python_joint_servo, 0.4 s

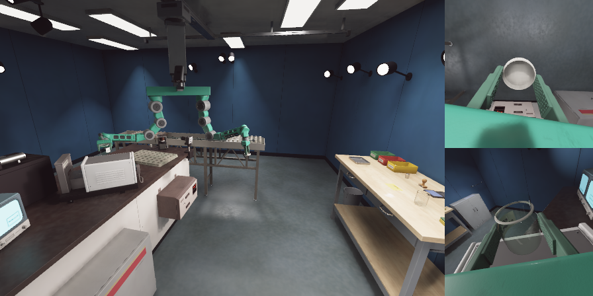R joints 75 -12 47 63 114 -107 133, 356 -636 341, 96 21 -17, 21 -98 0, 70. L joints 50 3 11 96 136 125 136, 317 614 184, 11 13 -98, 77 -64 0, 59. Torso joints 554. Base. Camera 2110 -140 836, -92 25 -29, 27 96 0
right.servo_j([1.303, -0.212, 0.821, 1.104, 1.990, -1.873, 2.317])
right.gripper.move(0.070)
left.servo_j([0.873, 0.061, 0.185, 1.680, 2.378, 2.179, 2.378])
left.gripper.move(0.059)
torso.move(0.554)
base.move(0.000, 0.000, 0.000)

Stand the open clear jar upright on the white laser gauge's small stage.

right.servo_j([1.303, -0.214, 0.821, 1.105, 1.990, -1.873, 2.317])
right.gripper.move(0.061)
left.servo_j([0.875, 0.062, 0.185, 1.679, 2.380, 2.179, 2.376])
left.gripper.move(0.050)
base.move(-0.031, -0.099, -0.048)
